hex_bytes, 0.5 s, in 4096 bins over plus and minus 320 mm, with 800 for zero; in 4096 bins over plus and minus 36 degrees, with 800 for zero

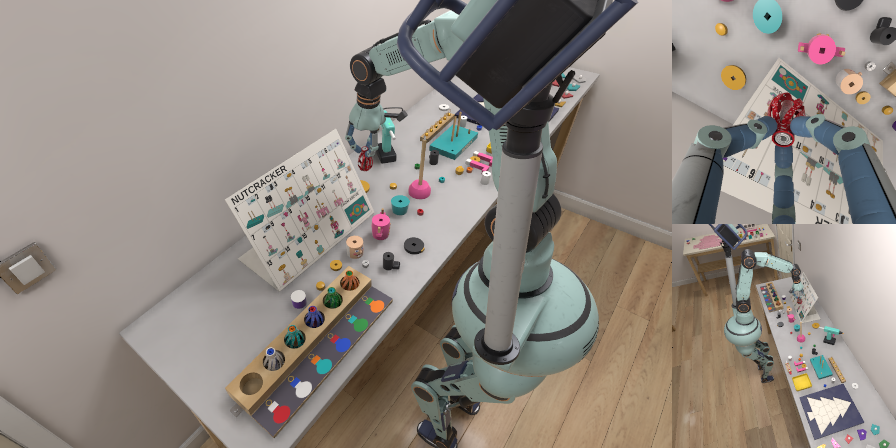R 40 691 1002, -6 99 9, -59 4 -81, 17, tips 0 -16 147, 14 8 147, -15 8 146. Base. Camera 970, -4 70 71, 100 6 0

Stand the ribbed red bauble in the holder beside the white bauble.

87FB5374E8207FE938FC6800800800800800800800800800800800800
